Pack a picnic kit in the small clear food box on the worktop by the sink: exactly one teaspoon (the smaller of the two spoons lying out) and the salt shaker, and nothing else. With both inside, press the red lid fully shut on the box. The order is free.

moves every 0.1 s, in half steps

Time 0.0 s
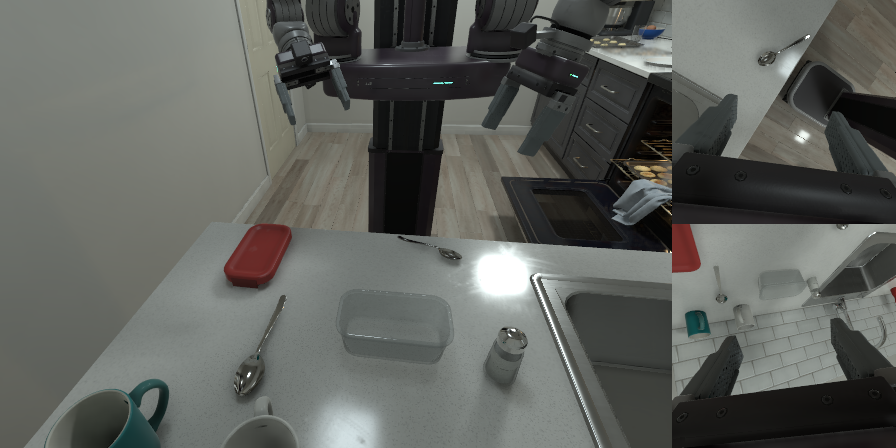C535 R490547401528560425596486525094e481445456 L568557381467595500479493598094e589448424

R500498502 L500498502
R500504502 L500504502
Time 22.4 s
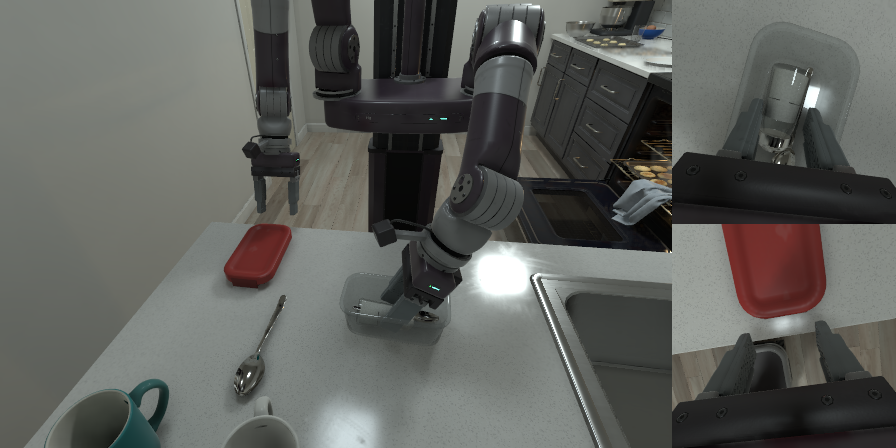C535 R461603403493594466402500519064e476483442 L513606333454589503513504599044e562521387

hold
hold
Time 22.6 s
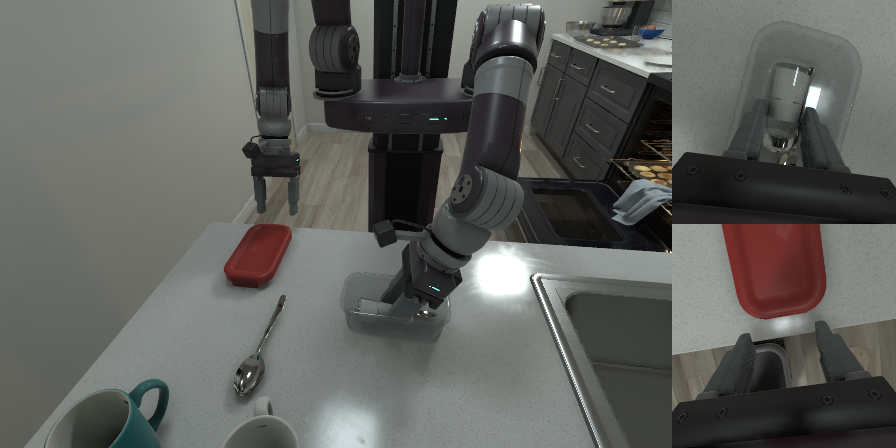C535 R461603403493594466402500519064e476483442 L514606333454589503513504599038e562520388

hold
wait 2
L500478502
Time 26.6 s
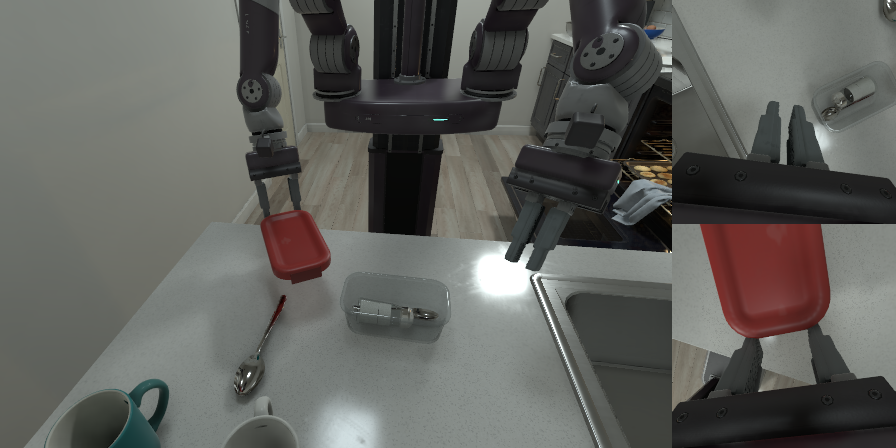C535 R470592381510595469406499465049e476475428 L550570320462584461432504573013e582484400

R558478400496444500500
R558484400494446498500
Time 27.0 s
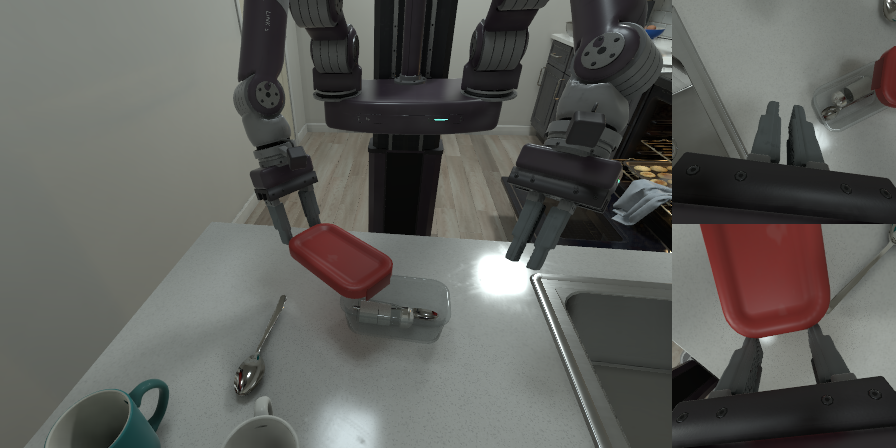C535 R481589363521594473424498435049e481482419 L550570320462584461432504573013e582484400

R556500402484436497500
R552504410482432495500
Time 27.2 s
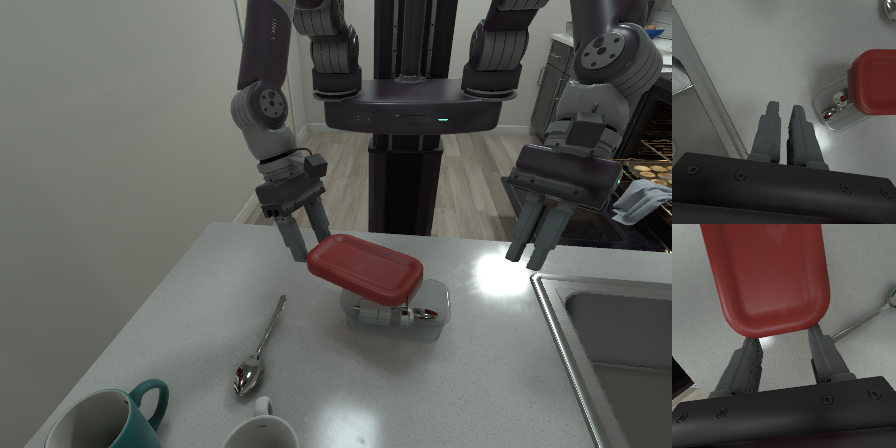C535 R488589350528593475445495417049e483488414 L550570320462584461432504573013e582484400

R540506433482438495500
R527504458484450495500
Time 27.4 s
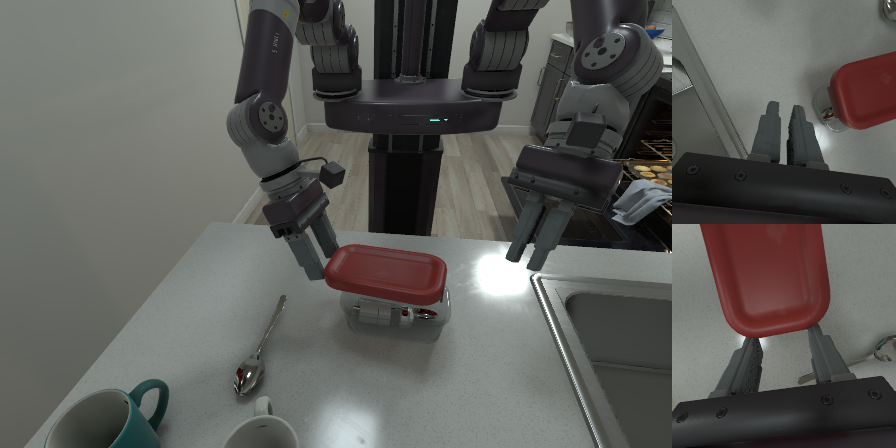C535 R492590343535591478465490407049e483495410 L550570320462584461432504573013e582484400

R515502479488470497500
hold
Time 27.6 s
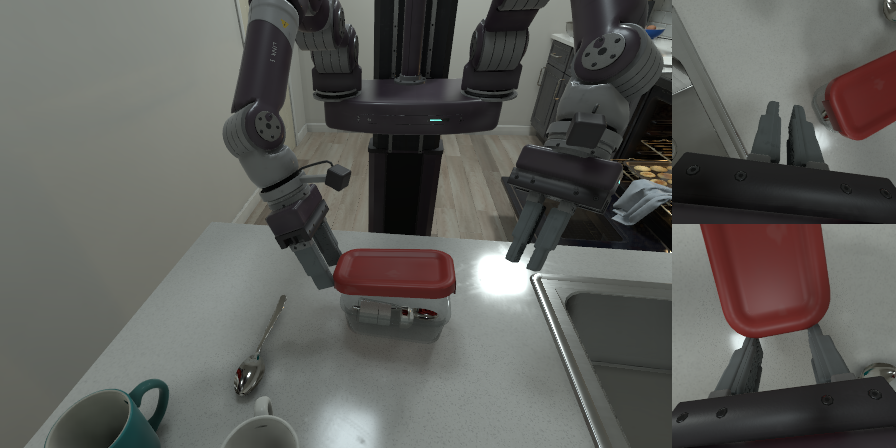C535 R494591340539589478477487404049e483498408 L550570320462584461432504573013e582484400

R502498500498498498500
hold
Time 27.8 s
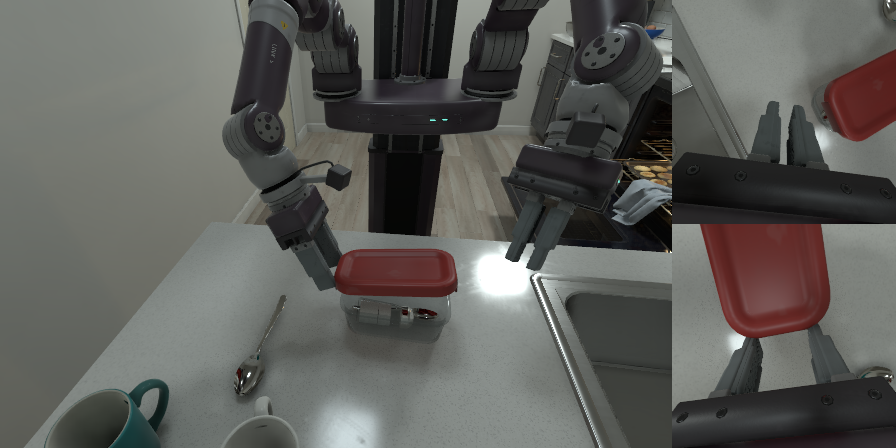C535 R494590340540589478478486404049e483499408 L550570320462584461432504573013e582484400

hold
R498510504500502500500
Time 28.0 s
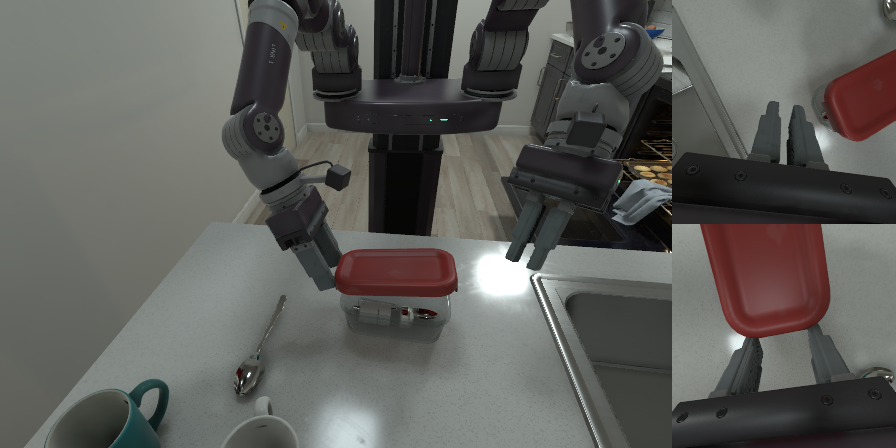C535 R494591340540589478478486404049e482499408 L550570320462584461432504573013e582484400

R496520506502502500500
R496526506502502500500
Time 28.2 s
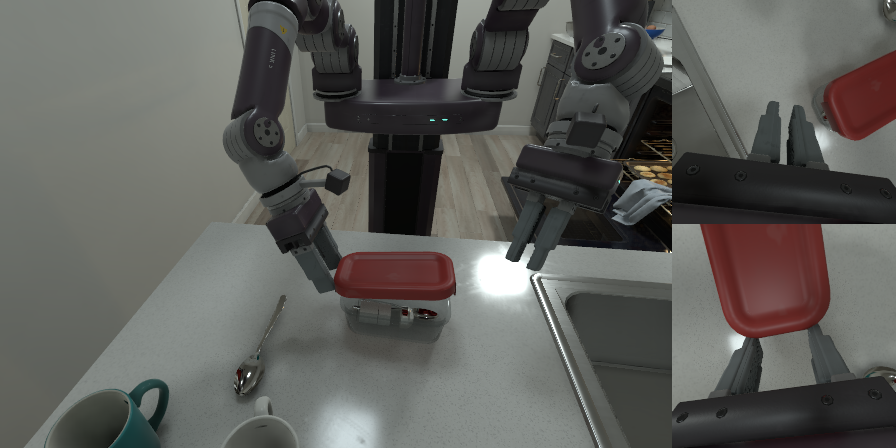C535 R494593340540589478477487404049e482500407 L550570320462584461432504573013e582484400

R498522504500502500500
R498518504
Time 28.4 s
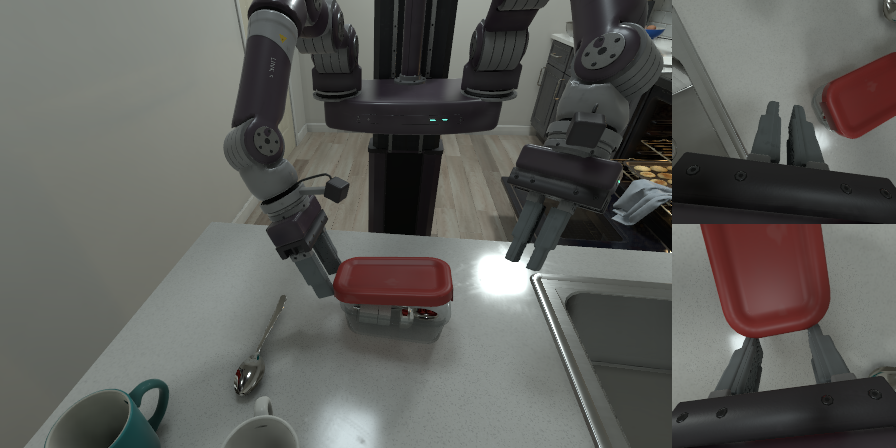C535 R493595340540589478476487404049e482502407 L550570320462584461432504573013e582484400

R500514504
R508508501
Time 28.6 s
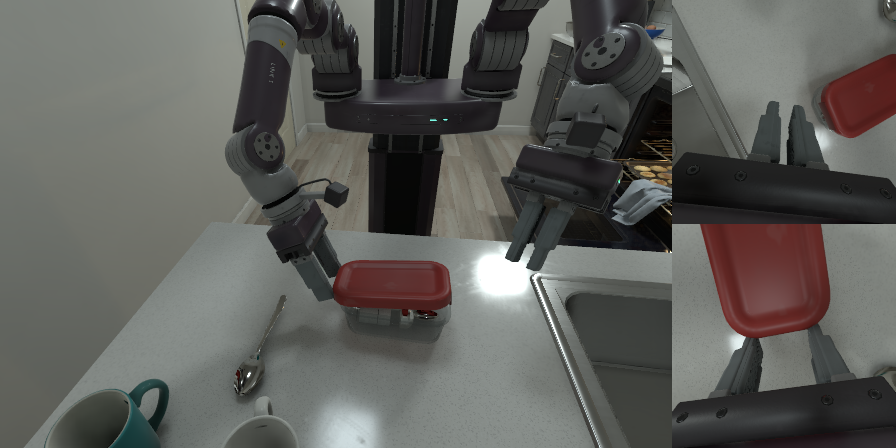C535 R493597340540589478476487404049e482503406 L550570320462584461432504573013e582484400

R514502499
R512498499502500506500
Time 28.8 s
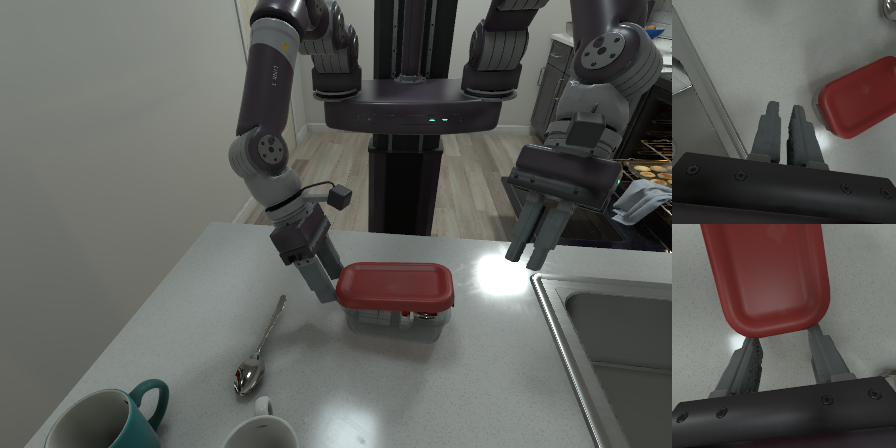C535 R494598340539589478476487404049e482503406 L550570320462584461432504573013e582484400

R506496500503500510500
R502494500503500512500
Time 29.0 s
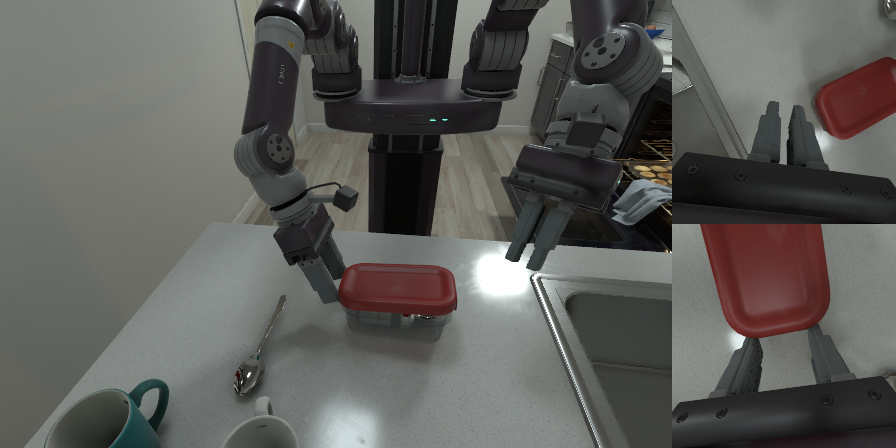C535 R495598340537590479476487404049e484503406 L550570320462584461432504573013e582484400

R502494498501500512500
R499496492501500508500
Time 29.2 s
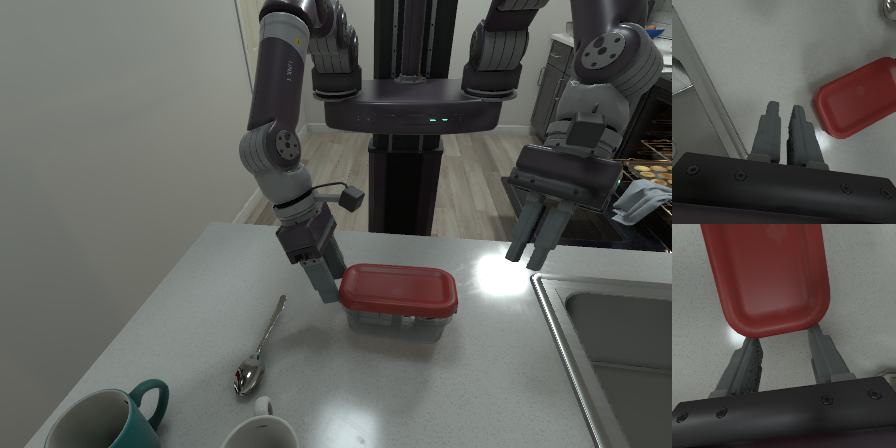C535 R495597339532592480477487404049e485502406 L550570320462584461432504573013e582484400

R499498488
R499504492508500499500
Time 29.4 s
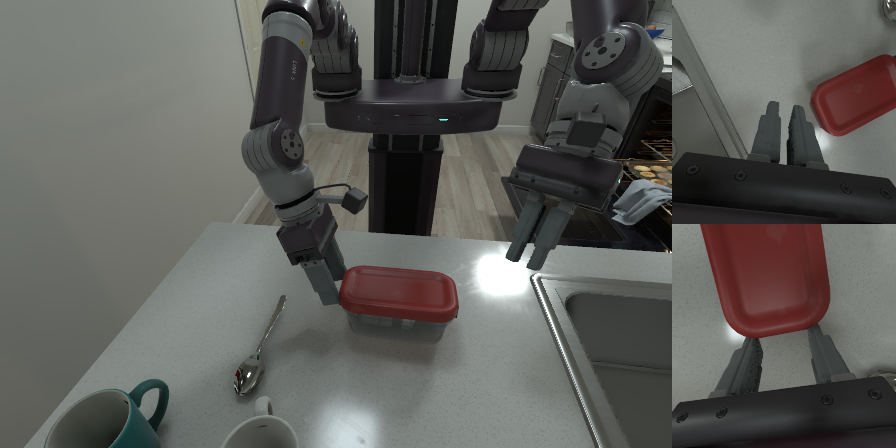C535 R495597338531593480478487403049e486503405 L550570320462584461432504573013e582484400

R500506496514500497500
R500510500518502497500
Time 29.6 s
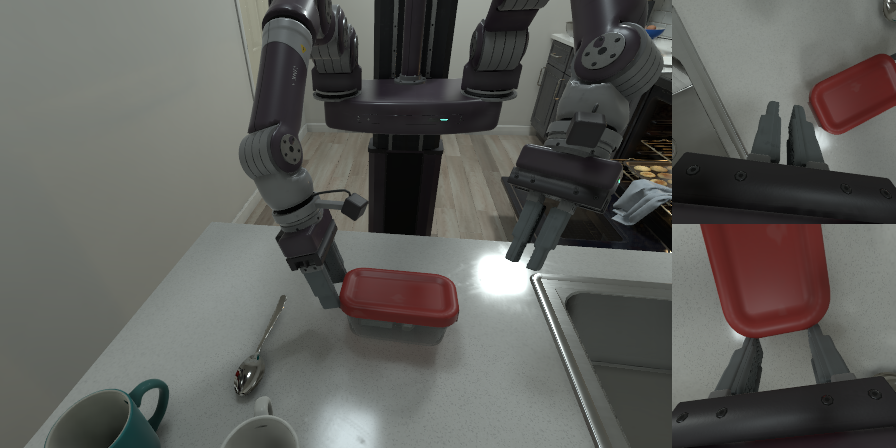C535 R495598337531594484478491403049e486507404 L550570320462584461432504573013e582484400

R500510500518502497500
R500506502
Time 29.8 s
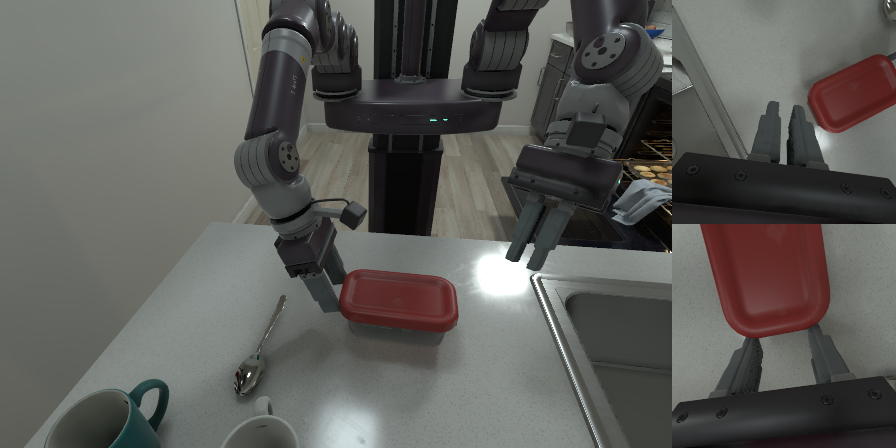C535 R495599337533594491477499403049e485512403 L550570320462584461432504573013e582484400

hold
R500500504500500500500
